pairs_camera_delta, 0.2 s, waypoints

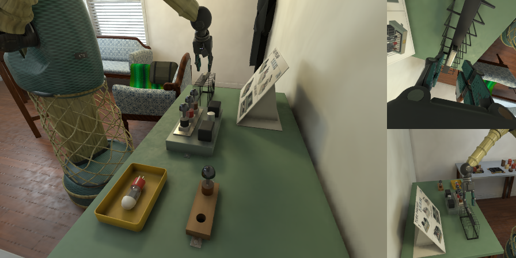R 55 -318 936, 11 51 86, -97 -12 19, 42. Camera 440, 0 -84 -54

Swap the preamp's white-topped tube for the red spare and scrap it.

position x=+6 y=-4 z=+12 rotation rx=+1.0 ry=+0.9 rz=+0.7
